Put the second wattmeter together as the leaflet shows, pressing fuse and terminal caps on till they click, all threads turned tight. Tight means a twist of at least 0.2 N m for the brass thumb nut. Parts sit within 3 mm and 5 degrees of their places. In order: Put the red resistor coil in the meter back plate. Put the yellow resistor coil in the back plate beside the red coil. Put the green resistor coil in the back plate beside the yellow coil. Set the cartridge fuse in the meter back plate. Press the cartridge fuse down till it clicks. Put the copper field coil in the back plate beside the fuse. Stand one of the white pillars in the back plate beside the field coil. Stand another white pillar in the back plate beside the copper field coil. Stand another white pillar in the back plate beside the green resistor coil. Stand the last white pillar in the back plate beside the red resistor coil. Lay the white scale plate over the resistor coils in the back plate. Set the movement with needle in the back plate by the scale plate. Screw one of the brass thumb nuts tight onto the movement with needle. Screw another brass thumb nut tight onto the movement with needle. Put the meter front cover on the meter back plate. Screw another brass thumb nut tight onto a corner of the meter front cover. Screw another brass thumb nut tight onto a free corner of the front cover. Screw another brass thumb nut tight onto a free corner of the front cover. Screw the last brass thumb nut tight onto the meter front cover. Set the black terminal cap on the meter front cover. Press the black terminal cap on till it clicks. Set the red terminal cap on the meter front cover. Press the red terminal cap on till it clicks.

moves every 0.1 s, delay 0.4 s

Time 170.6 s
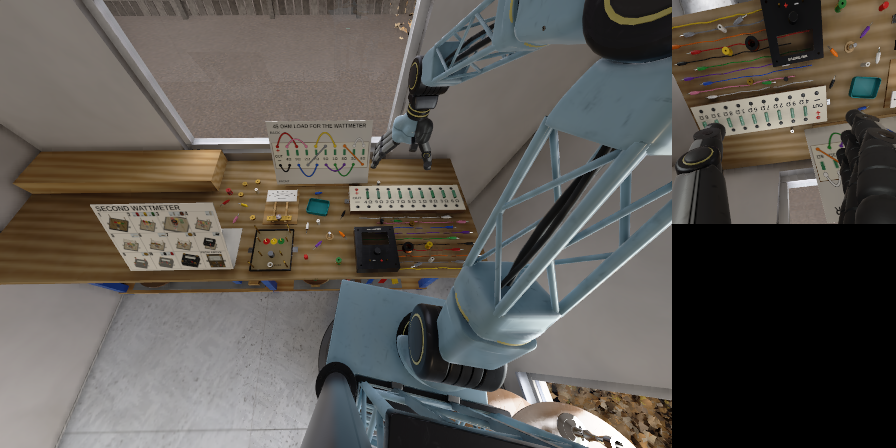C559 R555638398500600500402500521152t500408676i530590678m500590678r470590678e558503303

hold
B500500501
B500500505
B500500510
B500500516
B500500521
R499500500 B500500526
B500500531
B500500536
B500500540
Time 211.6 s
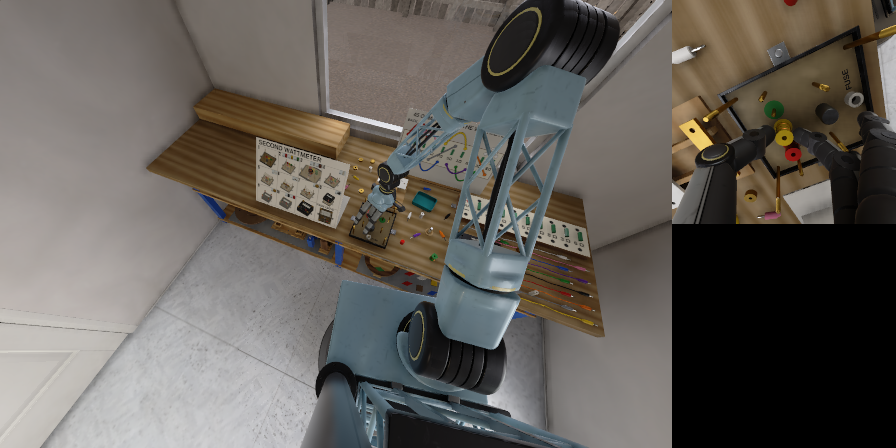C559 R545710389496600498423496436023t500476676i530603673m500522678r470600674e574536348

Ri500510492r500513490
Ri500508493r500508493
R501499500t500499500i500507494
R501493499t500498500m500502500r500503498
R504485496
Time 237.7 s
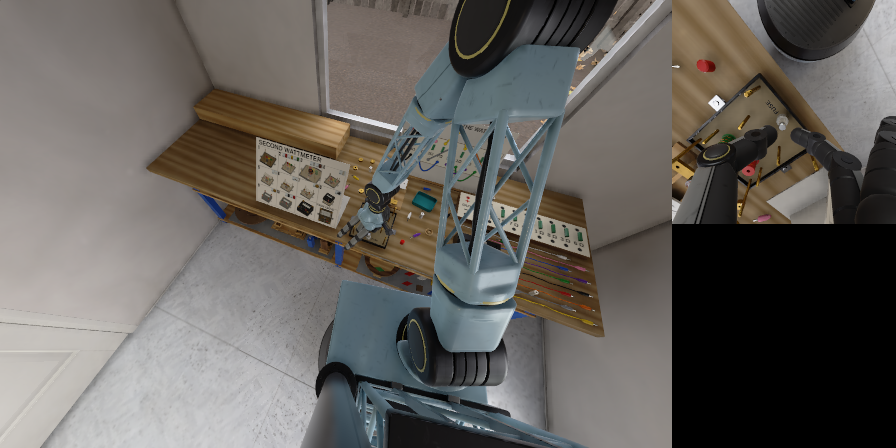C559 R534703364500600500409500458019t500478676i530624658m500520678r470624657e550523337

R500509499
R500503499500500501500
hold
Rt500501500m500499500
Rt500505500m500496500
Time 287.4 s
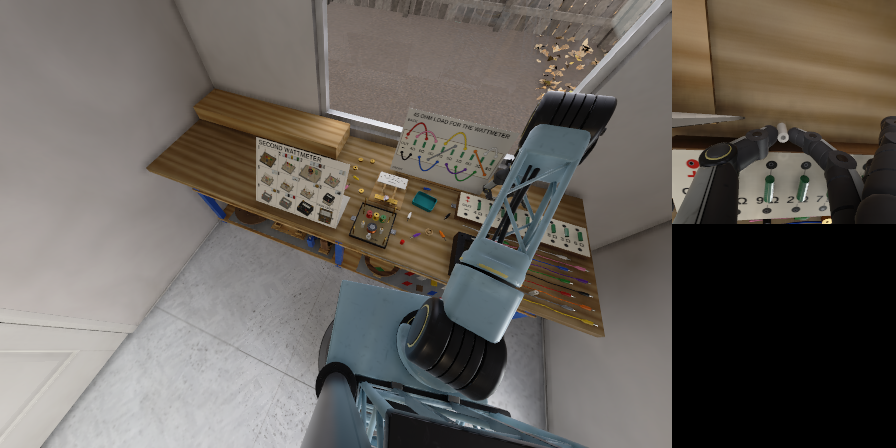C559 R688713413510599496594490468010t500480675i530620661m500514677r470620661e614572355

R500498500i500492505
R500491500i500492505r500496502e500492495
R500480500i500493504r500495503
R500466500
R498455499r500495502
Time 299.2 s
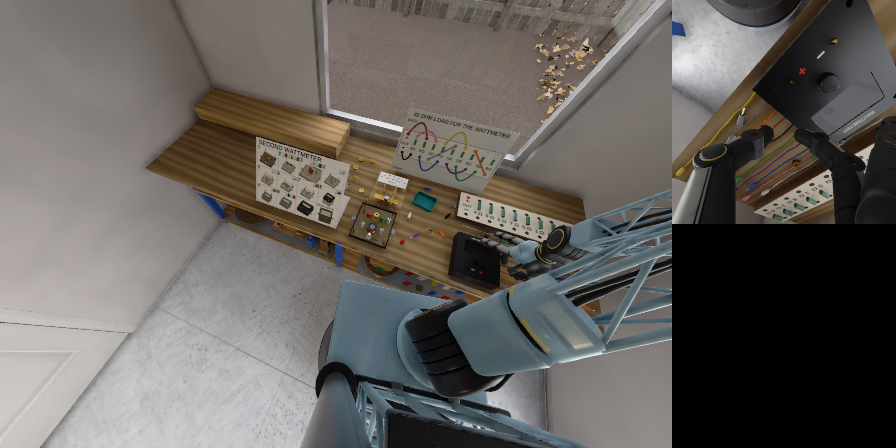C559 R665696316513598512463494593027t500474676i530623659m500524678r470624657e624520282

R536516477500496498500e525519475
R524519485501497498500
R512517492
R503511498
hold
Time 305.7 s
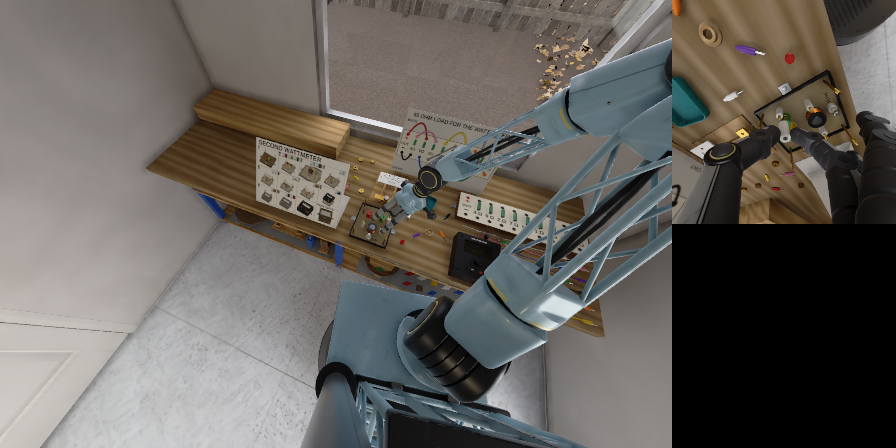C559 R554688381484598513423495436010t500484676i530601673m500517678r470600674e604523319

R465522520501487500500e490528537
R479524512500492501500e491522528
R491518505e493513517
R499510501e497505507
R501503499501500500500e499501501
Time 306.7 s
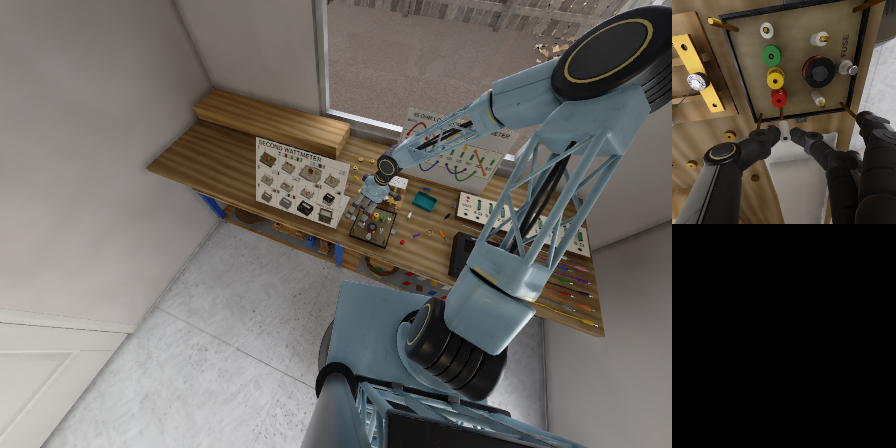C559 R531698394480598507445495416010t500484676i530601673m500517678r470600674e600541342

R501501500
R501503501498500501500
R502504502497500502500
R502505502497500503500
R501505501
R500505501
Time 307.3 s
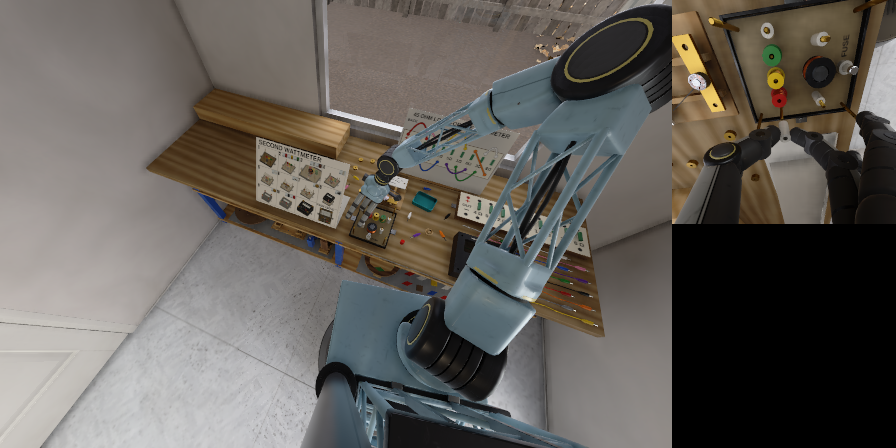C559 R531698395479598506445494417010t500484676i530601673m500517678r470600674e601542343

R500505501
R501505500
R501505499
R500505500
R499505500
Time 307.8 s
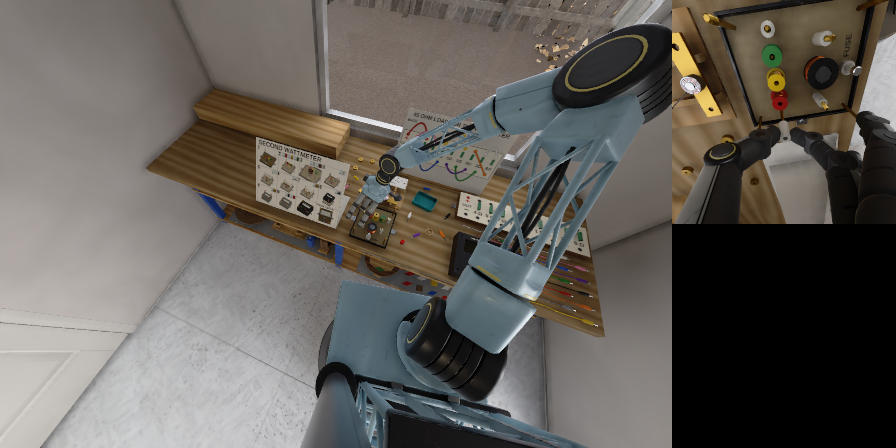C559 R532701395477597504445490417010t500484676i530601673m500517678r470600674e605546344

R500506500
R500506500
R500505500
R500505500
R500505499
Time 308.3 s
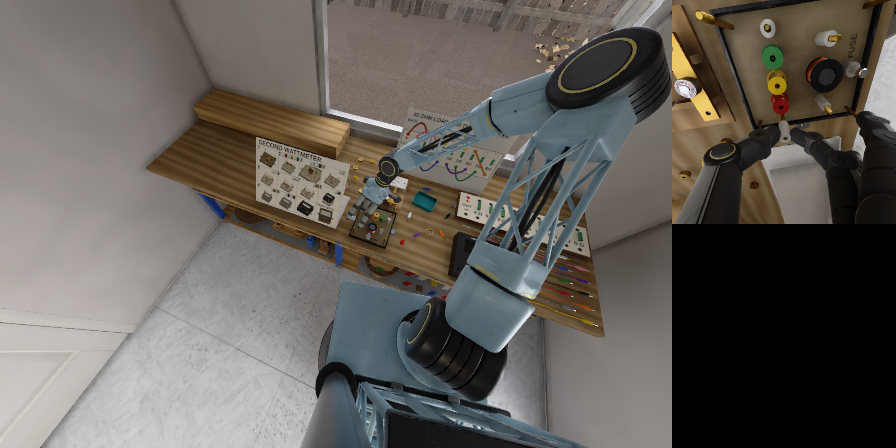C559 R532704395477597504445490417010t500484676i530601673m500517678r470600674e604548346

R500505500
R500505500
R500505500
R500505500
R500505500
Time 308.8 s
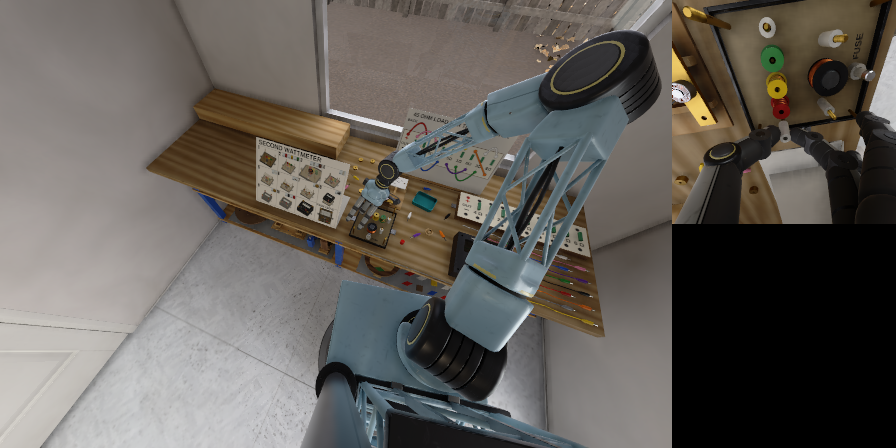C559 R532707395477597504445490417010t500484676i530601673m500517678r470600674e603549347

R501506500
R501506499
R500505499
R499505500
R500505500
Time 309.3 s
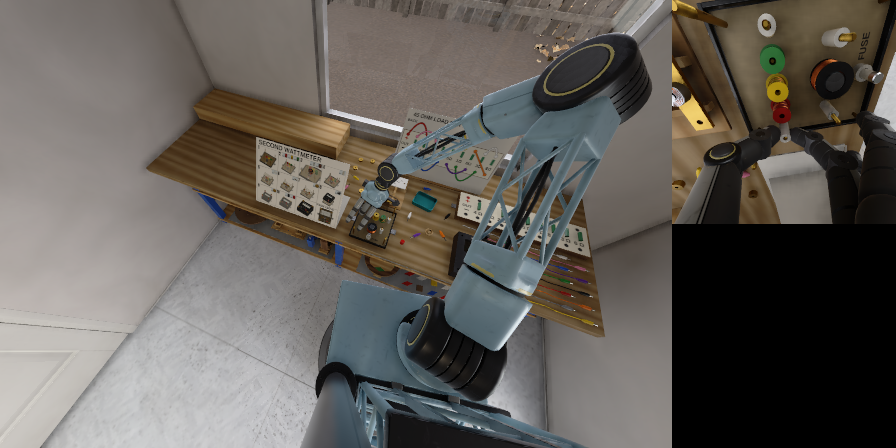C559 R532710395477597504445490417010t500484676i530601673m500517678r470600674e603551349

R500504500
R500499500
hold
R500500500
hold
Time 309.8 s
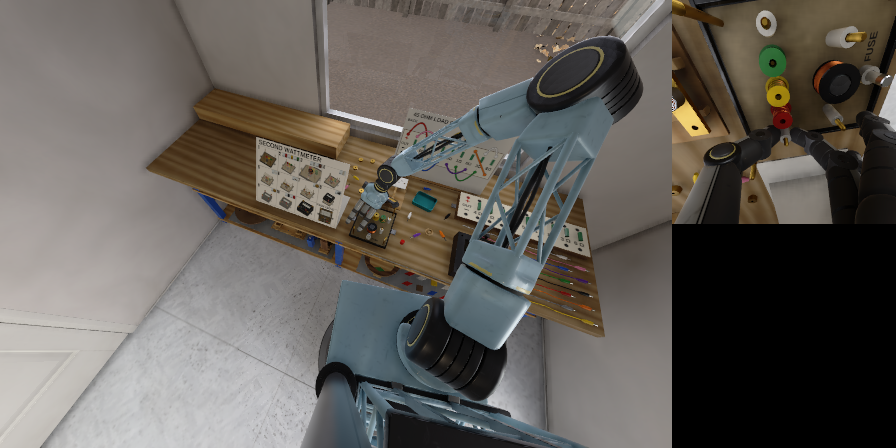C559 R532712395477597504445490417009t500484676i530601673m500517678r470600674e602552350

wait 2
Rt500504499i500499500m500493498
R500499500t500501499m500498499
Rt500499500i500501500m500501500
R500498500i500501500
R500494500t500499500m500501500
R500490499t500499500
R500485499t500497500m500503500
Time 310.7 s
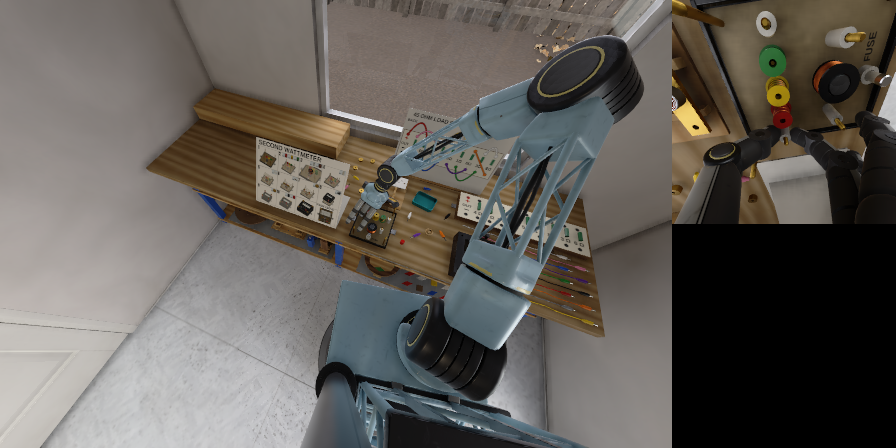C559 R532711395477597504445490417012t500483676i530601673m500518678r470600674e602552350

R500483500t500493500i500507496m500505500r500508496
R501487501i500515490m500504500r500514491
R500495500t500496499i500516489m500501499r500516490
Ri500515489r500514490
Ri500510492r500510492
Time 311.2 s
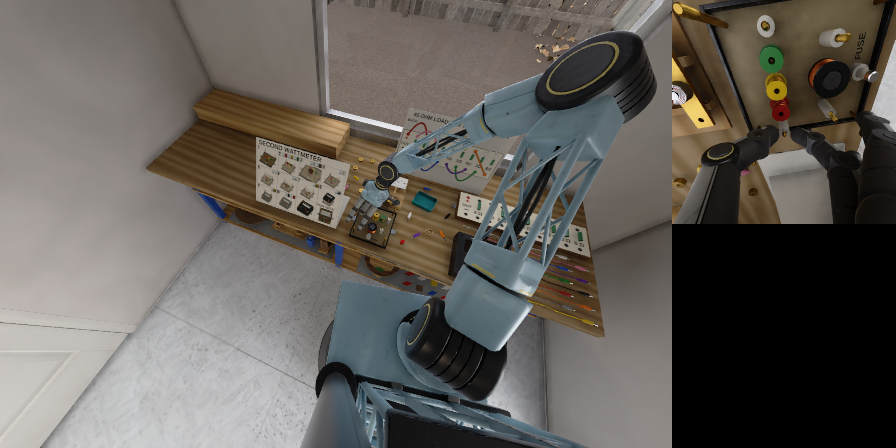C559 R532706395477597504445490417018t500480676i530602673m500521679r470602673e603548347

R501499500499501500500t500498500i500507495m500502500r500508494
R505494502499503500500t500495500m500505500
R510489503500505499500t500492500m500509500r500503498
R514489504500508498500t500489500m500510500
R517493505500510498500t500488500m500511500
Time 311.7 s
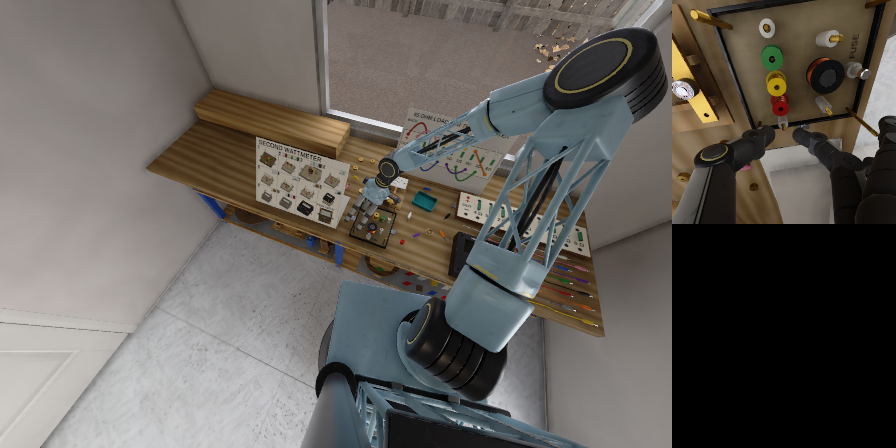C559 R532704395477597503445490417023t500476676i530623659m500522678r470622659e604548346

R519497506499511498500t500488500m500512500
R520498506499511498500t500488500m500512500
R519498506500511498500t500488500m500512500
R519499506500511498500t500487500m500512500
R519499505499511498500t500487500m500512500
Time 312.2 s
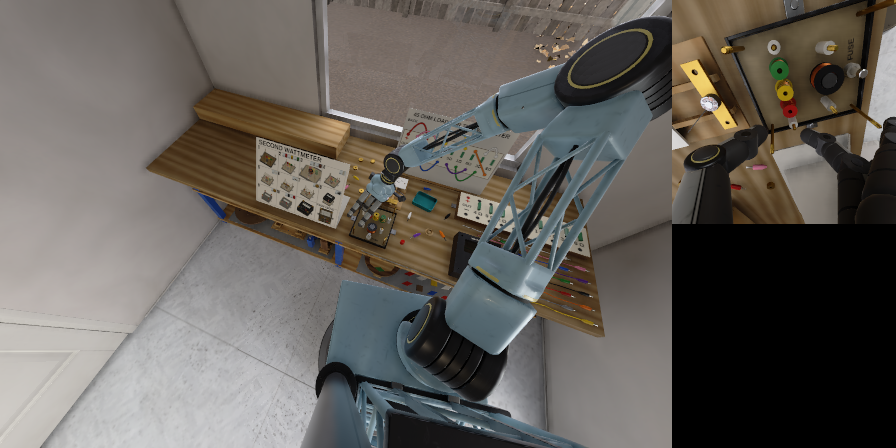C559 R540700397480598506433491426051t500462676i530624657m500536678r470625657e604543342

R519499506499512498500t500487500m500512500
R518499507499512498500t500487500i500500499m500512500
R518498508499512498500t500488500m500511500
R518498509499512498500t500488500i500501499m500511500
R518499510499512498500t500487500m500511500
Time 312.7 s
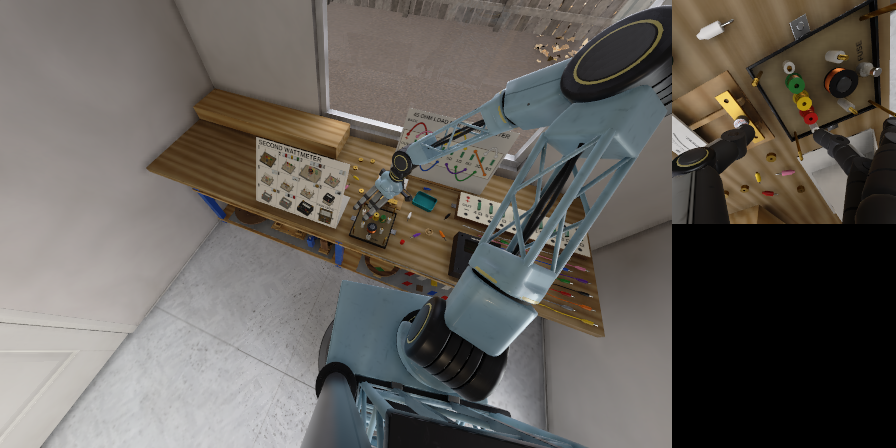C559 R550700400485598508419492441086t500445676i530624657m500554678r470625657e602540340

R516499511499512498500t500487500m500512500
R515499513498513498500t500486500m500512500
R514498514498513498500t500488500m500512500
R512498515498513498500t500488500m500511500
R511498516499513498500m500511500
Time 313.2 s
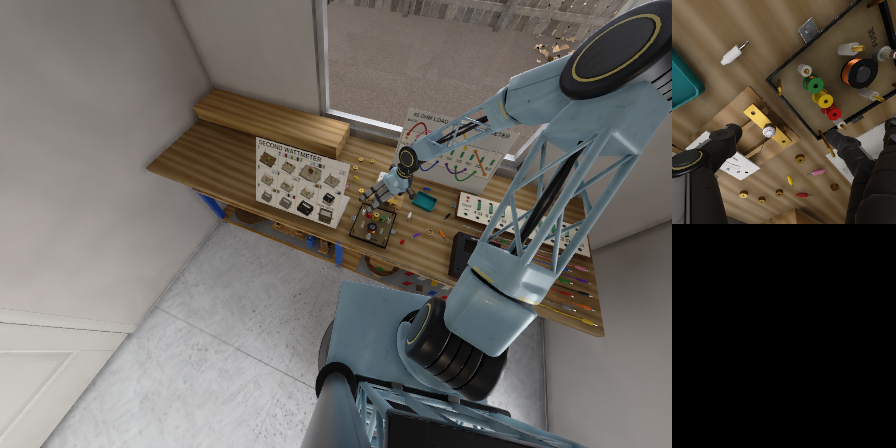C559 R559699405489599509408494461121t500427676i530625656m500572678r470625657e600538339

R510499518499513498500t500496501
R508499519498513498500t500495500m500503500
R507499519498512499500
R505499519498512499500t500497499
R504499519499512499500
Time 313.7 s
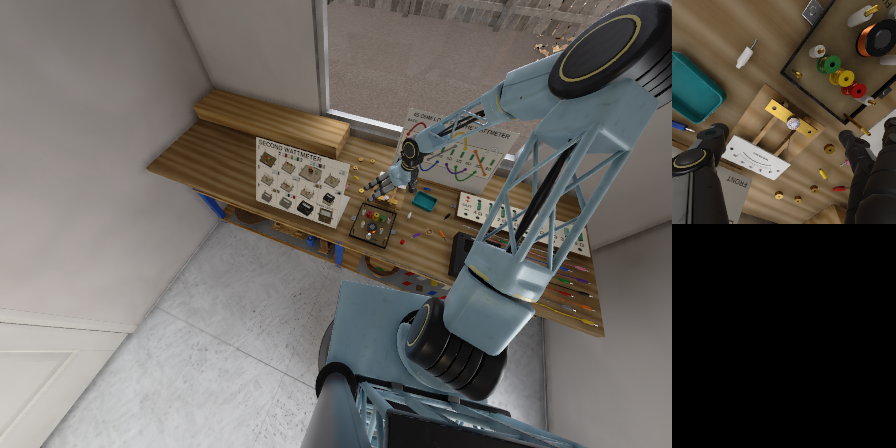C559 R566698414495600508401496486152t500411677i530625657m500591678r470625657e597539342

R502499520499511499500
R502499521498511499500
R502499521498511499500
R502500521498511499500
R502500520499511499500
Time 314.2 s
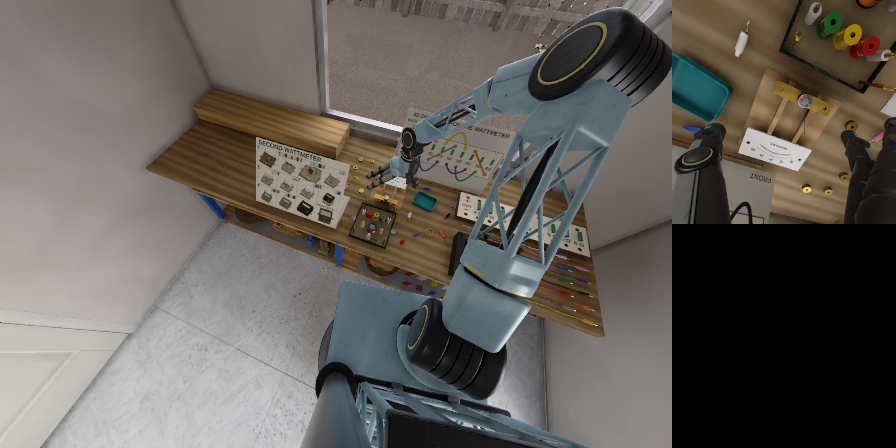C559 R568698424498600505400497508152t500408676i530625657m500590678r470625657e594543347

R502502520499511499500
R502507522498512499500
R502511522498512499500
R502515517499509500500
R500515510500505500500
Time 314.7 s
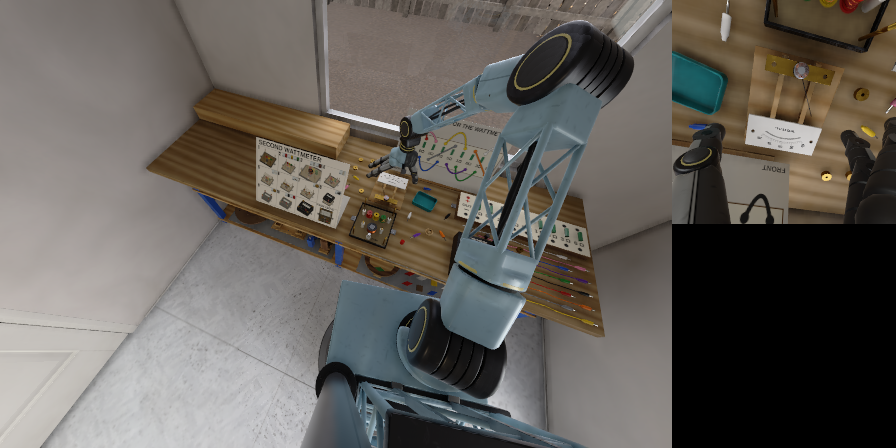C559 R569698435500600502404499528152t500408676i530625657m500590678r470625657e590548353

R501510503
hold
hold
R500499500
hold
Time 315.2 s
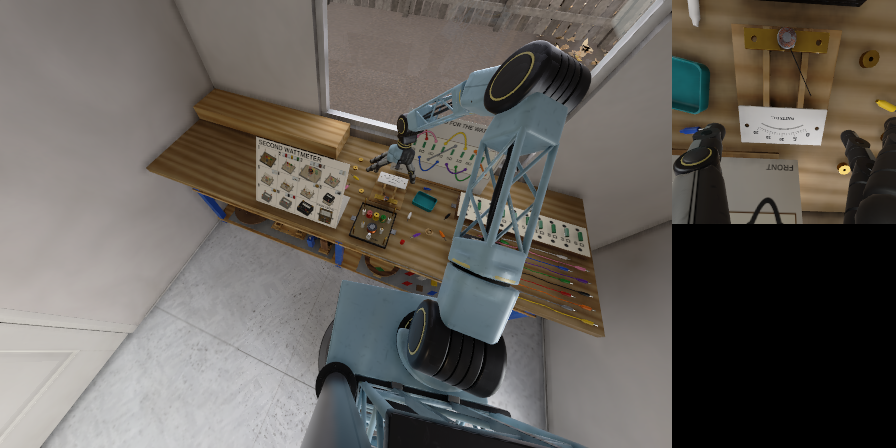C559 R570704441500600500408500539152t500408676i530625657m500590678r470625657e588556359

hold
hold
hold
hold
R500500500
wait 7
R501506500
R501512500
R501515500
R501514501
R501514500
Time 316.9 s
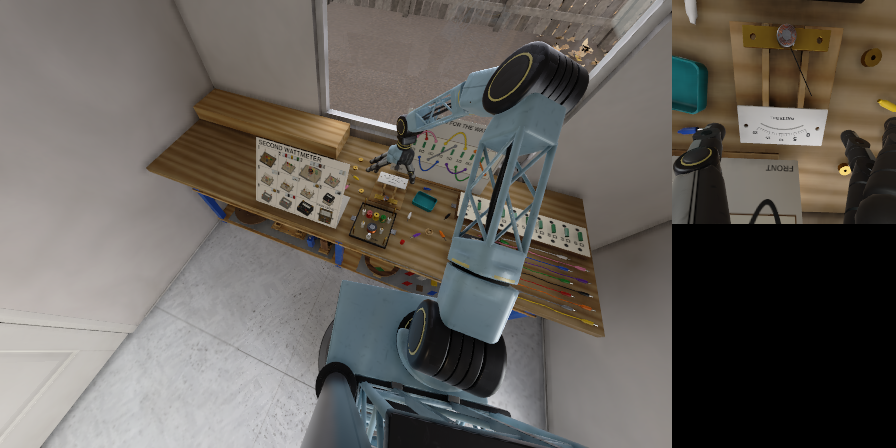C559 R570704441500600500408500539152t500408676i530625657m500590678r470625657e588557360

R500514500
R500508500
R500502500
hold
Rt500504500m500497500
